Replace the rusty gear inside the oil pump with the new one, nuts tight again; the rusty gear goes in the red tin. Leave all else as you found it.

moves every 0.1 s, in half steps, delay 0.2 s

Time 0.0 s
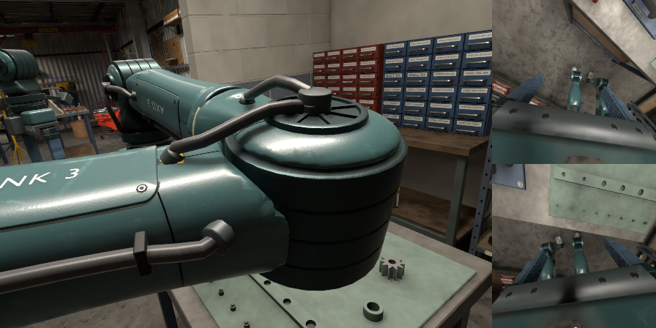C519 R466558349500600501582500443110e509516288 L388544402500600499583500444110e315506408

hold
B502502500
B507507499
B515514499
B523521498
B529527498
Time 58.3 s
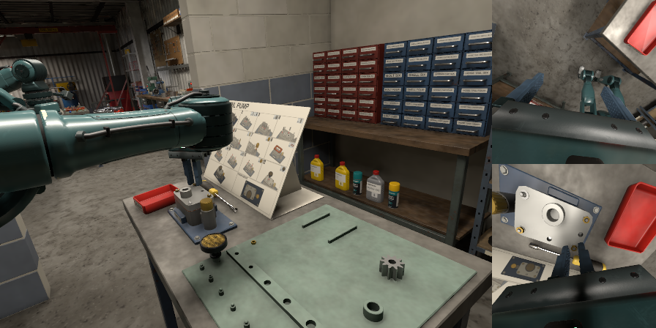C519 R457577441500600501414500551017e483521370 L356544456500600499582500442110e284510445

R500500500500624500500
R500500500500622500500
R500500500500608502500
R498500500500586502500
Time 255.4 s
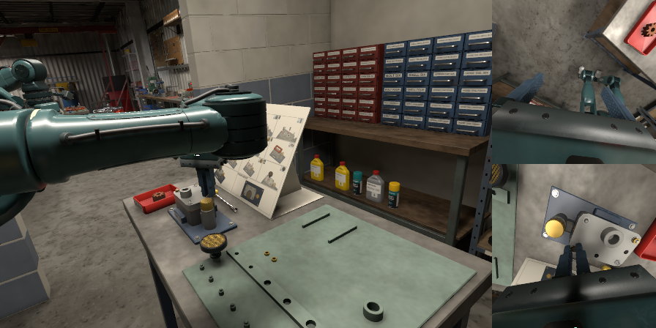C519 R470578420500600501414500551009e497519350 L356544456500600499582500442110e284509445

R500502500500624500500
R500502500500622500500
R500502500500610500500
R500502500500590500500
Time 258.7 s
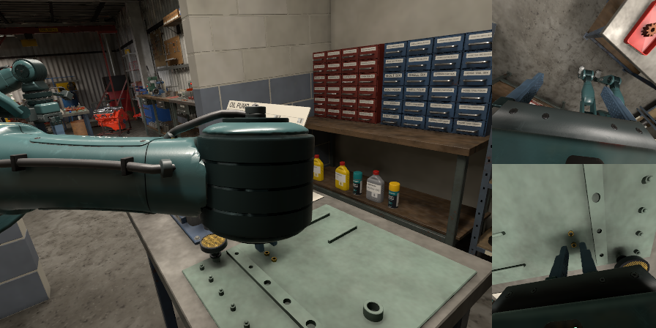C519 R503589377500600500415500447022e502520303 L356544456500600499582500442110e284510445

R500514502
R500522500
R500524500
R500520500
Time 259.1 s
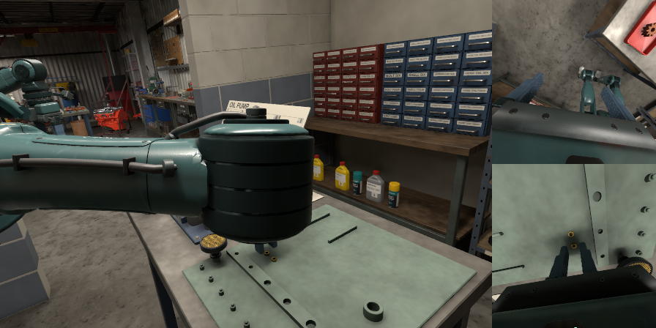C519 R503591378500600500415500447022e502521303 L356544456500600499582500442110e284510445

R500512500502500500500
hold
hold
R500504500
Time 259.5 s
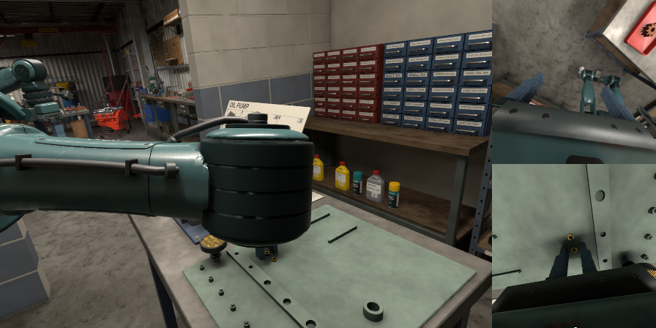C519 R503594377500600501415501447022e502522304 L356544456500600499582500442110e284510445

R500504500500500500478
hold
hold
hold
hold
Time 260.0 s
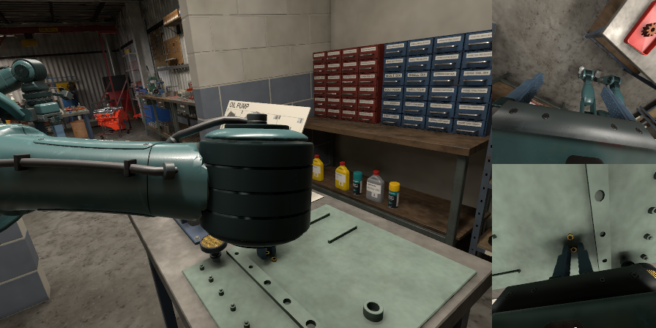C519 R503594377500600501415501447010e502522304 L356544456500600499582500442110e284510445

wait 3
R500494500
R498482502500496500500
R488464516500480500500
R477452533500458500500
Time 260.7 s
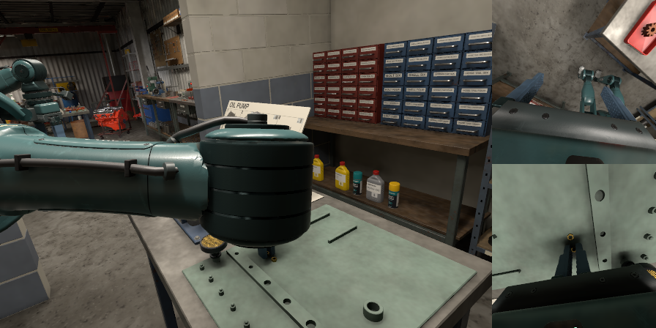C519 R503594377500600501415500447009e502522304 L356544456500600499582500442110e284510445

R461450555500432500500
R452452571500412500500
R444454579498402500500e506486584
R442454581500398498500e500482592
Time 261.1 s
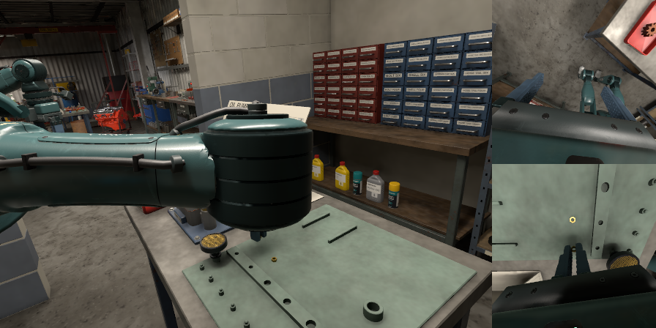C519 R499585384500600501434501425009e503520309 L356544456500600499582500442110e285510445

R442456581500396500500e496480588
R442458583500396500500
R442468585500398500500
R440478587502396500500
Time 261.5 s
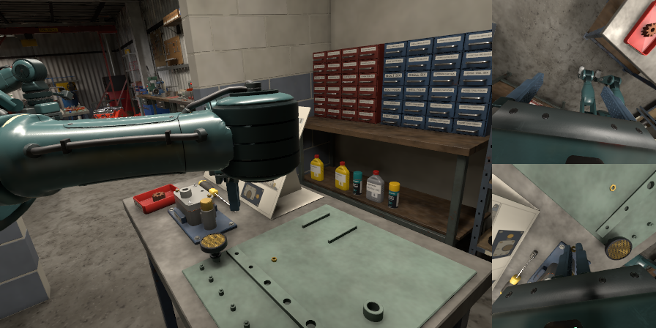C519 R486576401500600500501500400009e503517327 L356544456500600499582500442110e284510445

R438488587500396500500
R436492590500394500500
R436494592500394500500
R438496589502398500500
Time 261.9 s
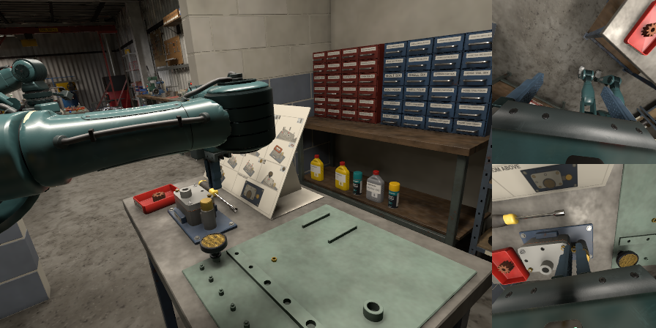C519 R474571419500600500569500428009e498515347 L356544456500600499582500442110e285510445

R446500579502410500500
R455506563502428500500
R473512539502454500500
R488514518502478500500
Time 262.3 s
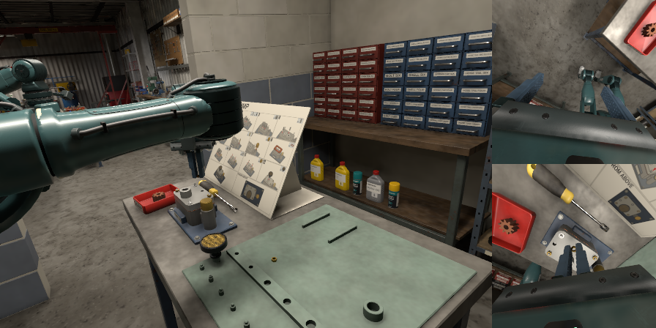C519 R460570437500600500600500492009e487515366 L356544456500600499582500442110e285510445

R498510506502492500500
hold
R500500500
hold
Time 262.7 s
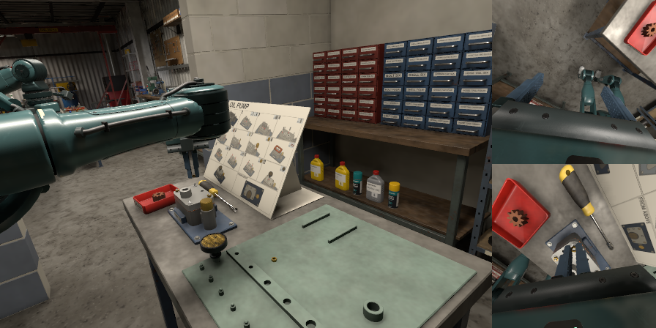C519 R457572442500600501599500514009e483516371 L356544456500600499582500442110e285510445

hold
R500504496
R500508494
R502516492
R502518492498500500500
